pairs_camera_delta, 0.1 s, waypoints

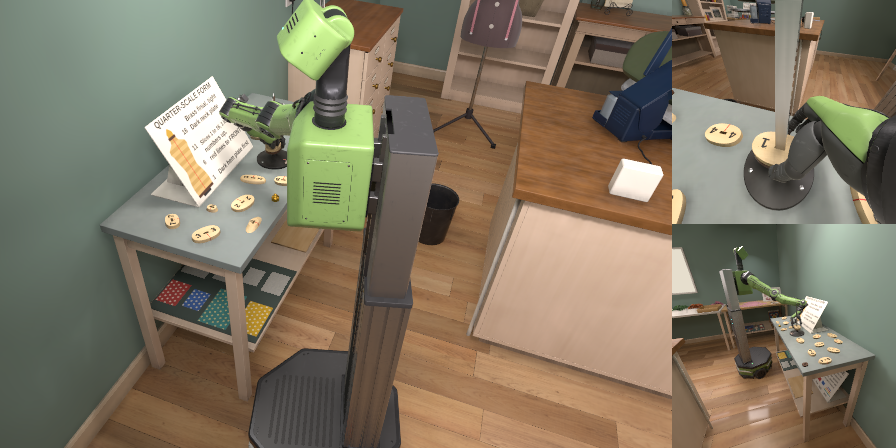R -232 -300 1841, 10 38 92, 95 25 -21, 37, tips 14 11 124, 15 80 126, 6 45 63, -10 43 55. Base. Camera 1811, 6 -77 -64

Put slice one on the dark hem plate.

position x=-1 y=-4 z=-8 rotation rx=-0.4 ry=-0.2 rz=-0.1 grip=+4 thumb thumb_x=+0 thumb_y=-3 thumb_z=+0 index index_x=+0 index_y=+4 index_z=+0 middle middle_x=+0 middle_y=-1 middle_z=+0 ring ring_x=+0 ring_y=+0 ring_z=+0 | base forward=+0 left=+0 turn_left=-0.1
